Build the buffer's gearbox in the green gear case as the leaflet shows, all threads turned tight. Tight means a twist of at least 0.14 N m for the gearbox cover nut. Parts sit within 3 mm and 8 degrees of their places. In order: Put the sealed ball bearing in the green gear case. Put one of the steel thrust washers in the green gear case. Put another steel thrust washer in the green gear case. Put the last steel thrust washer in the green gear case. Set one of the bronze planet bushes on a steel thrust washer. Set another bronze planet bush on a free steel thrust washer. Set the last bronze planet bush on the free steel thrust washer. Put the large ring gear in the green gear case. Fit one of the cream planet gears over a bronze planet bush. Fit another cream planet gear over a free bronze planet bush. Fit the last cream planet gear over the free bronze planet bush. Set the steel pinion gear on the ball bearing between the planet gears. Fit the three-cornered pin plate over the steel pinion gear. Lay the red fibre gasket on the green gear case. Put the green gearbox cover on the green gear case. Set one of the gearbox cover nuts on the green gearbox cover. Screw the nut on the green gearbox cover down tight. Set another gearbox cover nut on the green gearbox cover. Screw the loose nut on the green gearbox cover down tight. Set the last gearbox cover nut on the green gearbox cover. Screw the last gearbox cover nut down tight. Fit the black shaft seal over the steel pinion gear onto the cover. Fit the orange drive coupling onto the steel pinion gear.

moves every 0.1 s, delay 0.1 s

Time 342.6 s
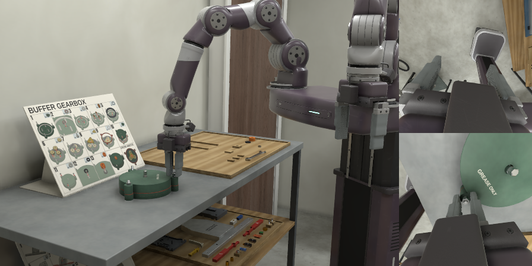C512 R480609607500600500405500531021e510489617 L584556495500600500458500591094e601441530

R501499501500466500500
R501499501500489500500
R500499501500518501500
R500499501500543501500
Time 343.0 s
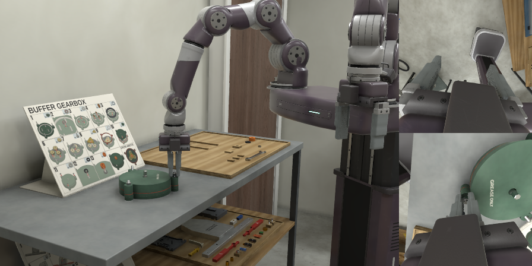C512 R480609607500600500400500495012e510489617 L584556495500600500458500591094e601441530

R500499501500553500500
R500499500500555500500
R501499500500555500500
R501499500500554500500
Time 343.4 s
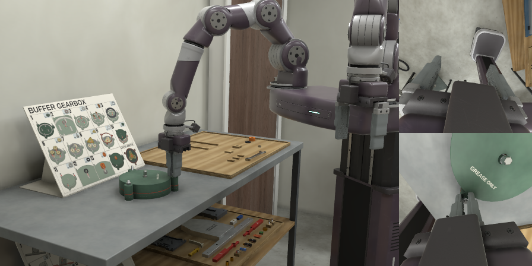C512 R480609607500600500435500576012e510489617 L584556495500600500458500591094e601441530

R501499500500554500500
R501499500499554500500
R501499500499554501500
R501499500500554501500
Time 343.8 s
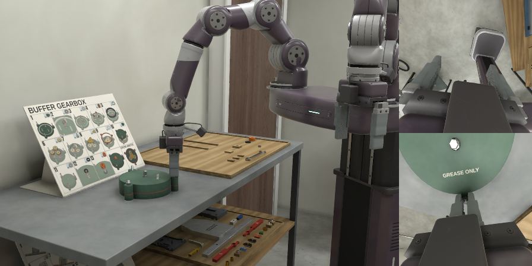C512 R480609608500600500502500600012e510489617 L584556495500600500458500591094e601441530

R501499500500554500500
R501499499500555500500
R501499499500555500500
R501499499499555500500
